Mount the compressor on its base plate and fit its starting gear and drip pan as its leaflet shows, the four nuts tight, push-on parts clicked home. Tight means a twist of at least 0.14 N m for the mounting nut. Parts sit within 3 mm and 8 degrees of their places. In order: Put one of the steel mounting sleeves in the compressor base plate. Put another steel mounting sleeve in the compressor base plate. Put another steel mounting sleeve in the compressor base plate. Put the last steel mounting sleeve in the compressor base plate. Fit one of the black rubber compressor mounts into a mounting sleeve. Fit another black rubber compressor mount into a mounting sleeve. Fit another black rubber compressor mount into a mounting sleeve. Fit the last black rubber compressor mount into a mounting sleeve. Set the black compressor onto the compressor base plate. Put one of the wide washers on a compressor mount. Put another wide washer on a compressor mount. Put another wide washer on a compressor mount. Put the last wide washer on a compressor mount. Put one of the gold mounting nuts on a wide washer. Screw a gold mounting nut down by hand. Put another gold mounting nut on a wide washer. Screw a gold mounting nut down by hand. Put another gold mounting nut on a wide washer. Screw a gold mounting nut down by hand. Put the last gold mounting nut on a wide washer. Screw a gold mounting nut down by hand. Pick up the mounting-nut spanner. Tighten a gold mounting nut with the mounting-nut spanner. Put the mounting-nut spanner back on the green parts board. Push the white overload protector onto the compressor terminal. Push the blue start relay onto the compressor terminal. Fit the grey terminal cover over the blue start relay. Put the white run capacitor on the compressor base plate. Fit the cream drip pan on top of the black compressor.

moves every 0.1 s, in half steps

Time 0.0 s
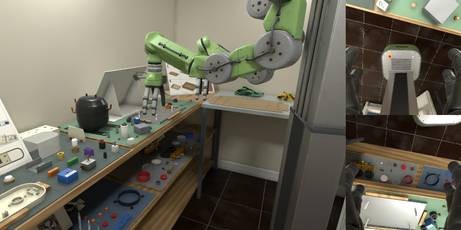C517 R541566557500600500478500402126t518426647i518574647m482574647r482426647e596530510 L483566489500600500522500598126t518574647i518426647m482426647r482574647e541519441

R501498497 L501498497
R487500501
R468502506
R442504513e461492531 L502500499e498502501
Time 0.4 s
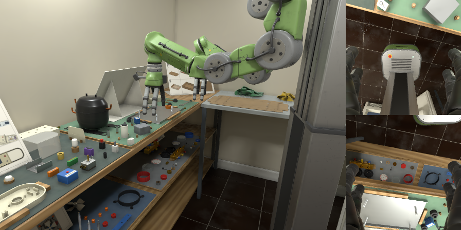C517 R536566558500600500478500402126t518426647i518574647m482574647r482426647e593530512 L483566489500600500522500598126t518574647i518426647m482426647r482574647e541519441

R420506518e447484539 Le498504501
R410508519e436490542
R410508519e433498541
R425504514
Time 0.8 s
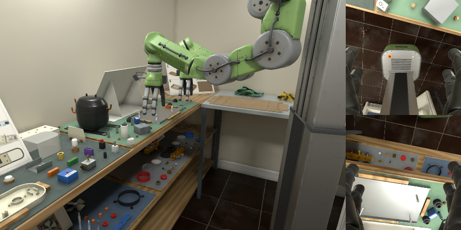C517 R517568562501600500478500402126t518426647i518574647m482574647r482426647e580527521 L483566490500600500522500598126t518574647i518426647m482426647r482574647e541520441

R445502509
R469500503
hold
hold
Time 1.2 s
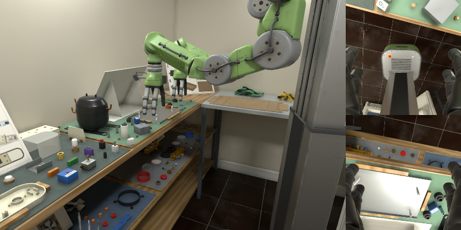C517 R511569563501600500478500402126t518426647i518574647m482574647r482426647e574527524 L483566489500600500522500598126t518574647i518426647m482426647r482574647e541520441

hold
R502498499
hold
hold
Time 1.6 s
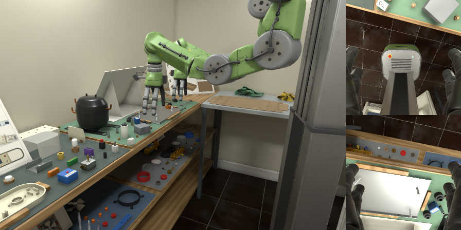C517 R511569563500600500478500402126t518426647i518574647m482574647r482426647e574527524 L483566489500600500522500598126t518574647i518426647m482426647r482574647e541520441

R501496497
hold
hold
hold
B501498499
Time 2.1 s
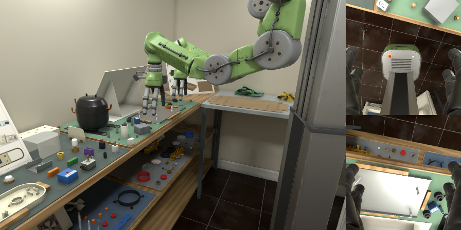C517 R511569563500600500478500402126t518426647i518574647m482574647r482426647e574527524 L483566489500600500522500598126t518574647i518426647m482426647r482574647e541520441

B502491497
B503482494
B505474491
B507466488
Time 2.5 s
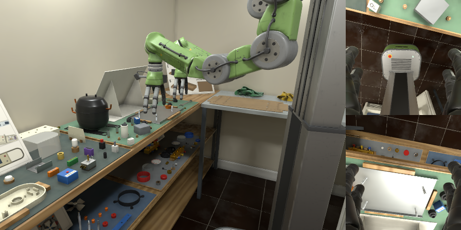C517 R513568570500600500477501403126t518426647i518574647m482574647r482426647e575527531 L483566497500600500523500597126t518574647i518426647m482426647r482574647e541520449

B509458486
B510451484
B511446482
B511443480
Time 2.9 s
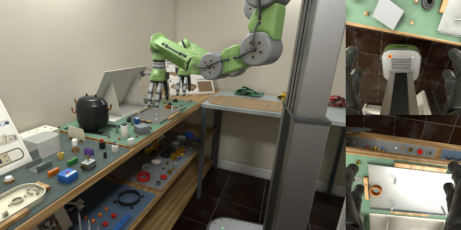C517 R519569595500600500472500404126t518426647i518574647m482574647r482426647e579527553 L486566524500600500528500596126t518574647i518426647m482426647r482574647e541520472

B512440479
B512438479
B512438479
B512440479
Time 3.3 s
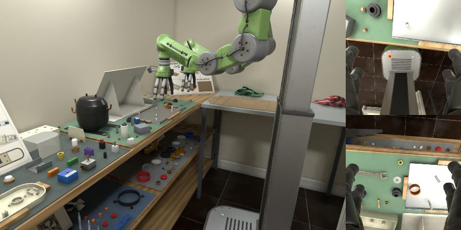C517 R528569627500600500466500406126t518426647i518574647m482574647r482426647e586527580 L491566557500600500534500594126t518574647i518426647m482426647r482574647e543520502

B512442480
B511446482
B510451484
B508457485
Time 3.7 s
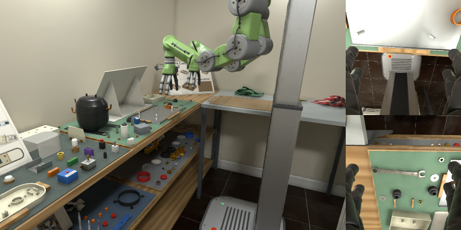C517 R538569655500600499461500408126t518426647i518574647m482574647r482426647e593527604 L497566587500600499539501592126t518574647i518426647m482426647r482574647e546520529

B507464487
B506472490
B504481494
B502490497
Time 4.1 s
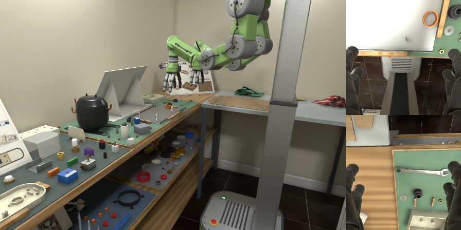C517 R545569669500600499458499409126t518426647i518574647m482574647r482426647e598527617 L502566603500600499541501591126t518574647i518426647m482426647r482574647e548520543

hold
hold
hold
hold
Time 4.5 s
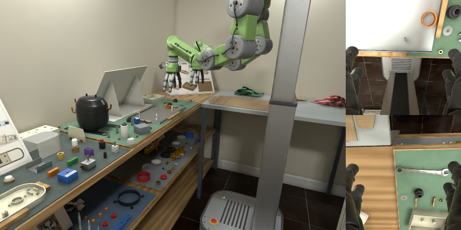C517 R545568669500600500458500409126t518426647i518574647m482574647r482426647e598527618 L501566603500600500541500591126t518574647i518426647m482426647r482574647e548520544

hold
hold
R502508499e498508501 L502508499e498508501
R500522496e498524501 L500522496e498524501
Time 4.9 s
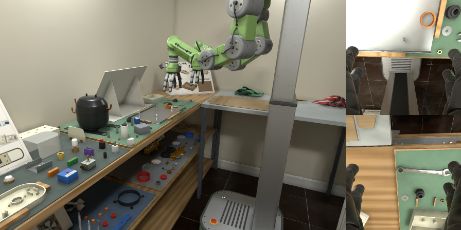C517 R545569670500600500458500409126t518426647i518574647m482574647r482426647e598528618 L502566604500600500542500591126t518574647i518426647m482426647r482574647e548520544

R499536494e498540501 L499538494e498540501
R500548496e498548501 L500550496e500548500
R501556497e500552500 L501558497e500552500
R502552499e500550500 L502554499e500550500
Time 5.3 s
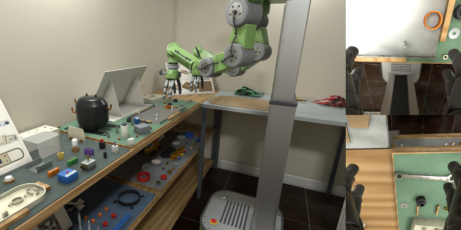C517 R545580669500600500458500409126t518426647i518574647m482574647r482426647e598538618 L502577603500600500541500591126t518574647i518426647m482426647r482574647e548530544

R502542499e498546501 L502544499e498546501
R502542499e498546501 L502542499e498544501
R501542497e498546501 L503542497e498544501
R501536497e496540502 L503534497e498542501
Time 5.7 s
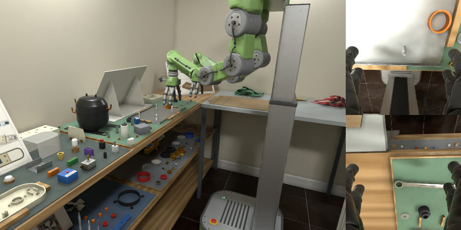C517 R545589669500600500458500409126t518426647i518574647m482574647r482426647e598548618 L502587603500600500542500591126t518574647i518426647m482426647r482574647e548540544

R501520497e497526503 L501518497e497528503
hold
hold
hold
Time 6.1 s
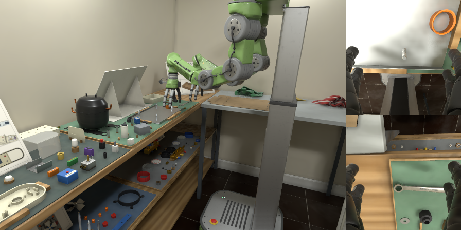C517 R545592669500600500458500409126t518426647i518574647m482574647r482426647e598551618 L502589603500600500542500591126t518574647i518426647m482426647r482574647e548543544

hold
hold
L489492485500486500500t500494500i500506500m500506500r500494500
L477484469500470500500t500489500i500511500m500511500r500489500
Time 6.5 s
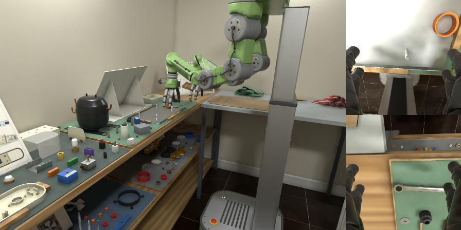C517 R545592670500600500458500409126t518426647i518574647m482574647r482426647e598551618 L500588602500600500535500594125t518570647i518430647m482430647r482570647e548543544

L465476452500456500500t500488500i500512500m500512500r500488500
L459470442500446500500t500491500i500511500m500511500r500489500
L453468435500440500500t500494500i500511500m500511500r500489500
L453470434500438500500t500495500i500511500m500511500r500489500
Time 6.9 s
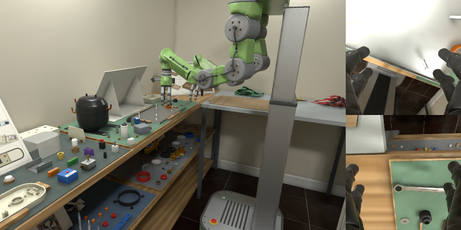C517 R545592669500600500458500409126t518426647i518574647m482574647r482426647e598551618 L491582589500600500496500600098t518558647i518444647m482444647r482556647e545542539

L452470432500438500500t500495500i500511500m500511500r500489500
L452470432498438501500t500493500i500511500m500511500r500489500
L455474430497438499500t500492500i500511500m500511500r500489500
L456474428498440501500t500492500i500511500m500511500r500489500
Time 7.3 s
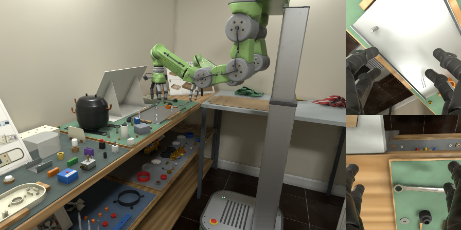C517 R545592669500600500458500409126t518426647i518574647m482574647r482426647e598551618 L481576575500600500452500588077t518550647i518457647m482457647r482543647e541540535

L456476428498440501500t500492500i500512500m500512500r500488500
L456478428500442500500t500491500i500512500m500512500r500488500
L457480425500442500500t500491500i500512500m500512500r500488500
L459482424498444501500t500490500i500513500m500513500r500487500
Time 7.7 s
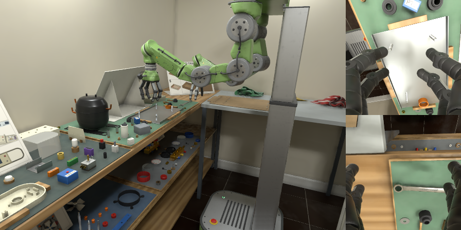C517 R545592669500600500458500409126t518426647i518574647m482574647r482426647e598551618 L471572560500600500419500559052t518539647i518471647m482471647r482529647e537537530

L459482424498444501500t500488500i500506500m500506500r500493500
L459484424500444500500t500488500i500506500m500506500r500494500
L461484423500442500500t500487500i500504500m500504500r500496500
L461484423498442501500t500496499i500508498m500508498r500492498
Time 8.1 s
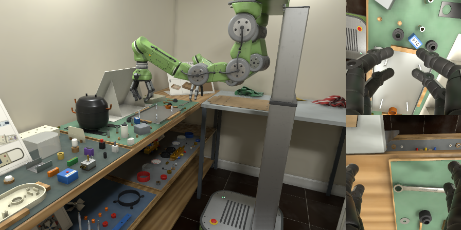C517 R545592669500600500458500409126t518426647i518574647m482574647r482426647e598551618 L462569544500600501402500521030t518524647i518479647m482479647r482521647e532535525

L459484424498440501500t500487495i500522492m500522492r500478492
L458484427500438500500t500498500i500501500m500501500r500499500
L458484427500436500500t500490498i500509497m500509497r500492497
L458486427498436501500t500503503i500489504m500489504r500512504
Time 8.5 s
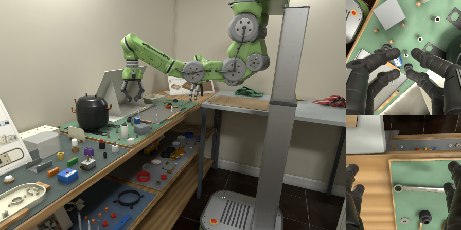C517 R545592669500600500458500409126t518426647i518574647m482574647r482426647e598551618 L453566528501600501403501475012t518516645i518489644m482489644r482511644e525531519

L456486428498434501500t500502501
L457488429498434501500
L462502440499442503500
L469522450499452503500i500498500m500498500r500501500
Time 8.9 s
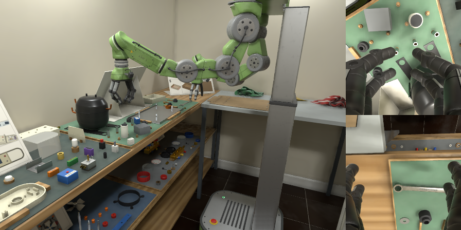C517 R545592669500600500458500409126t518426647i518574647m482574647r482426647e598551618 L444566514501600500424501435024t518520646i518480647m482480647r482520647e517530514

L479548463499466503500
L487568475499476503500
L493578485501486502500
L499574492501492502500
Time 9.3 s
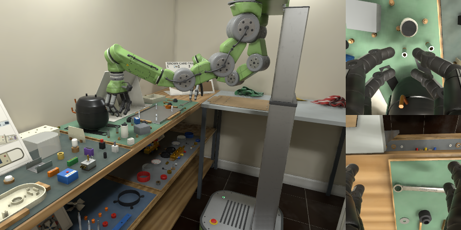C517 R545592669500600500458500409126t518426647i518574647m482574647r482426647e598551618 L441580509501600501436501423025t518520646i518480647m482480647r482520647e514539511

L501558497
L503538501
L503520501
hold
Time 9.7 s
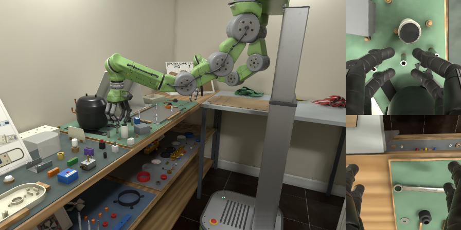C517 R545592669500600500458500409126t518426647i518574647m482574647r482426647e598551618 L440588509500600500436500423025t518520646i518479647m482479647r482520647e515543511

hold
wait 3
L504498500
L506496499
hold
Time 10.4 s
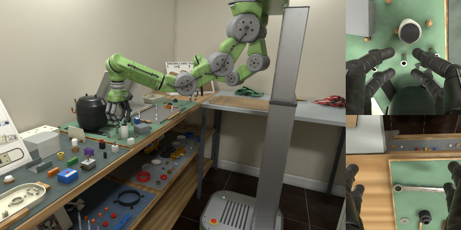C517 R545592669500600500458500409126t518426647i518574647m482574647r482426647e598551618 L441587509500600500436500423025t518520646i518479647m482479647r482520647e516544511

hold
hold
L500518500
L500538500
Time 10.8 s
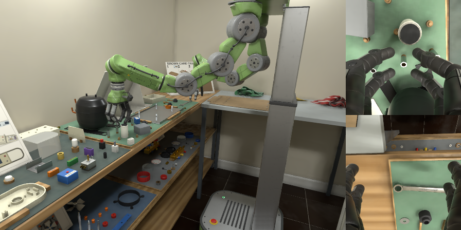C517 R545592669500600500458500409126t518426647i518574647m482574647r482426647e598551618 L441590509500600500436500423025t518520646i518479647m482479647r482520647e516544511

L502544499
L502538499498498501500
L502522499
L502506499500500500500
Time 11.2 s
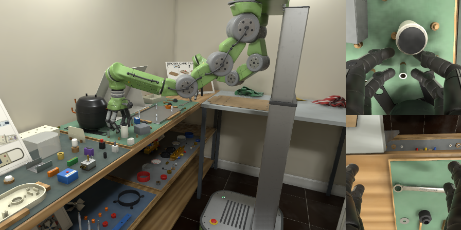C517 R545592669500600500458500409126t518426647i518574647m482574647r482426647e598551618 L441597509500600500437500423025t518520646i518479647m482479647r482520647e517546511

hold
hold
Lt500498500i500503500m500503500r500497500
Lt500495500i500505500m500505500r500495500
Li500505500m500505500r500495500
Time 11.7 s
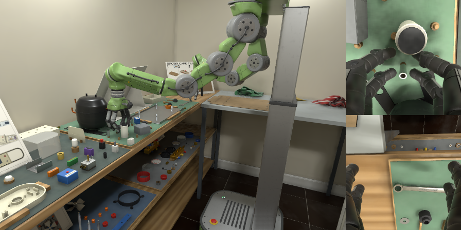C517 R545592669500600500458500409126t518426647i518574647m482574647r482426647e598551618 L441597509500600500436500423019t518517646i518482647m482482647r482517647e517546511

Lt500495500i500505500m500505500r500495500
Lt500495500i500505500m500505500r500495500
Li500505500m500505500r500495500
Lt500495500i500505500m500505500r500495500
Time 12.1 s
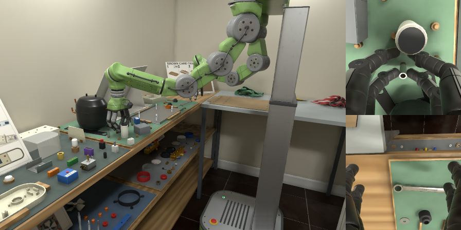C517 R545592669500600500458500409126t518426647i518574647m482574647r482426647e598551618 L441597509500600500436500423008t518512646i518488647m482487647r482513647e517546511

Lt500495500i500505500m500501500r500499500
Li500505500
Lt500495500i500505500r500500499
Lt500499499i500503498m500505498r500495498
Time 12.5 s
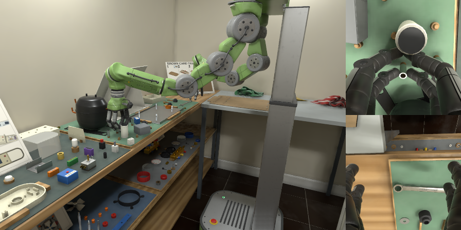C517 R545592669500600500458500409126t518426647i518574647m482574647r482426647e598551618 L441597509500600500436500423000t518506647i518493647m482487647r482513647e517546511

Lt500496498i500507496m500510496r500489496
Lt500499499i500504498m500507498r500492498
Lm500507498
Li500503499r500494498
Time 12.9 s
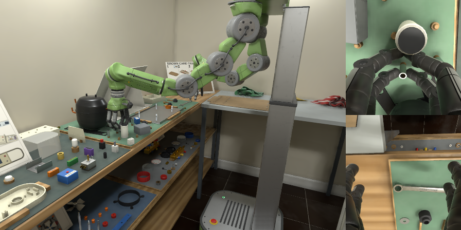C517 R545592669500600500458500409126t518426647i518574647m482574647r482426647e598551618 L441597509500600500436500423000t518507646i518494646m482488647r482512647e517546511

Lt500498499
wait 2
L502476499
L504454500
L507440506498502501500
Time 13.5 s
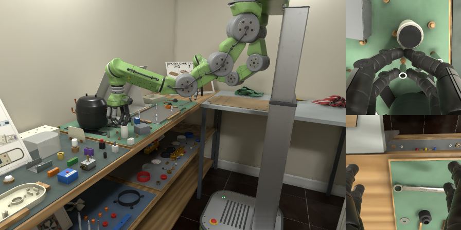C517 R545592669500600500458500409126t518426647i518574647m482574647r482426647e598551618 L441591509500600500436500423000t518507646i518494646m482488647r482512647e516545511

L516438515500506500500
L532440538500516500500
L551446560499526498500
L565456576499532498500
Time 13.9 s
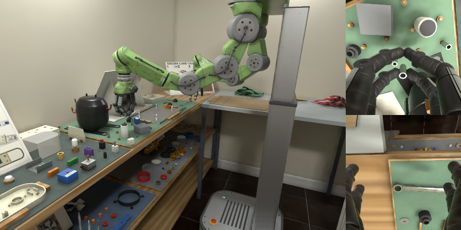C517 R545592669500600500458500409126t518426647i518574647m482574647r482426647e598551618 L448579518499600499426499432000t518507646i518494646m482488647r482512647e520543514

L567466582501534497500
L565478587501534497500
L563486592501534497500
L559496596499536498500
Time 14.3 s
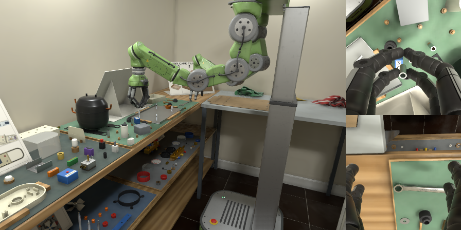C517 R545592669500600500458500409126t518426647i518574647m482574647r482426647e598551618 L462575537499600500412499452000t518507646i518494646m482488647r482512647e531541521

L555504598499536498500
L551510600501534497500
L551514598501534497500
L550516596502534499500
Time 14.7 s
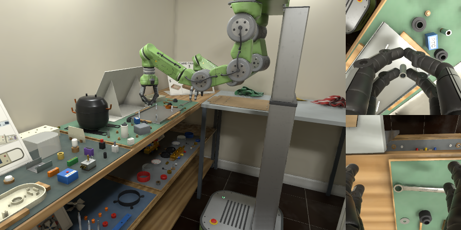C517 R545592669500600500458500409126t518426647i518574647m482574647r482426647e598551618 L472577558500600499403500476000t518507646i518494646m482488647r482512647e537542528

L552516595502536499500
L553516594502536499500
L557516593502538499500
L560518589502540499500
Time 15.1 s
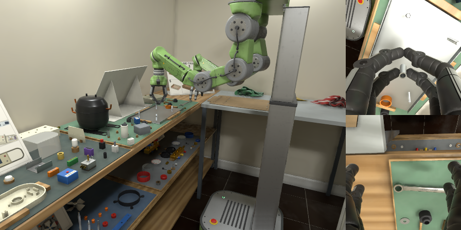C517 R545592669500600500458500409126t518426647i518574647m482574647r482426647e598551618 L484581578500600499400500503000t518507646i518494646m482488647r482512647e542544535

L559518587502542499500
L561516587502544499500
L563516581502544499500
L552512562502534499500
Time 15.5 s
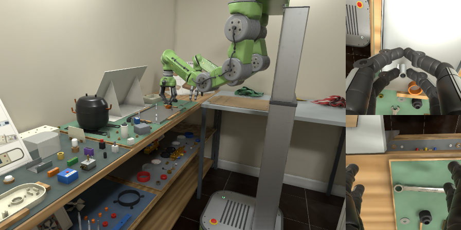C517 R545592669500600500458500409126t518426647i518574647m482574647r482426647e598551618 L496585596500600499406501534000t518507646i518494646m482488647r482512647e545546542

L537508543503524501500
L520504520503514501500
L506500504
L501498497
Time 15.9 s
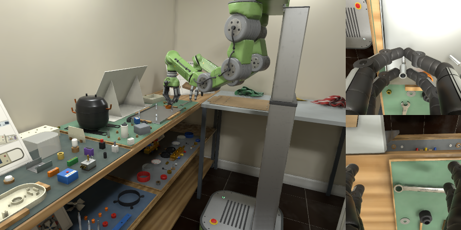C517 R545592669500600500458500409126t518426647i518574647m482574647r482426647e598551618 L500586600499600500409500542000t518507646i518494646m482488647r482512647e547547544

hold
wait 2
L500498496
Le506452493
L498500496
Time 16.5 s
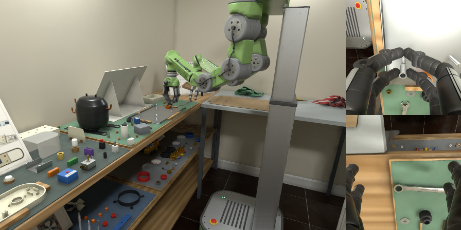C517 R545592669500600500458500409126t518426647i518574647m482574647r482426647e598551618 L500586600500600500409500542000t518507646i518494646m482488647r482512647e547547544

hold
L501498497
Le506452493
hold
hold
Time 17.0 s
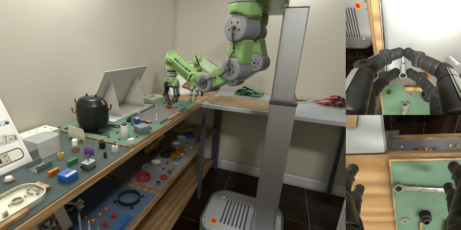C517 R545592669500600500458500409126t518426647i518574647m482574647r482426647e598551618 L499586600500600500409500542000t518507646i518494646m482488647r482512647e547547544

L503506501496500502500
L501514502494500501500
L501520502
L502522499
